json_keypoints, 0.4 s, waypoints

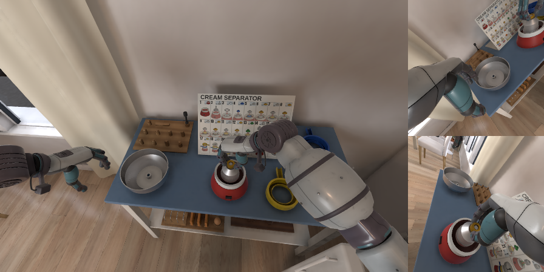R 547 -324 164, 1 3 -100, 65 76 3, 22, tips 20 37 152, 34 80 154, 9 80 154. L 520 169 221, 0 0 -100, -87 50 0, 76, tips 21 -9 153, 34 -106 154, 9 -106 154. Base. Camera 147 -222 810, 65 -1 -76, -8 -99 -6
{"right": {"points": [545.1, -327.4, 284.1, 532.9, -340.0, 163.5, 560.2, -307.9, 164.8], "thumb": [20.1, 37.3, 152.4], "index": [33.6, 79.6, 153.7], "middle": [9.4, 80.0, 154.4]}, "left": {"points": [519.2, 168.9, 340.9, 477.8, 192.9, 220.8, 561.3, 145.1, 221.0], "thumb": [21.0, -9.4, 153.3], "index": [34.2, -105.8, 154.5], "middle": [9.3, -106.3, 154.4]}, "base": [0.0, 0.0, 0.000]}

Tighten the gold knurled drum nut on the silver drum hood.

{"right": {"points": [543.4, -321.9, 283.2, 533.8, -323.4, 162.8, 561.3, -320.1, 163.7], "thumb": [24.0, 52.5, 148.5], "index": [32.5, 72.6, 151.7], "middle": [8.6, 70.2, 150.8]}, "left": {"points": [519.7, 169.9, 339.7, 478.8, 193.9, 219.3, 563.3, 146.2, 220.2], "thumb": [21.1, -9.2, 153.3], "index": [34.2, -106.0, 154.5], "middle": [9.3, -106.4, 154.4]}, "base": [0.3, 0.5, 0.000]}
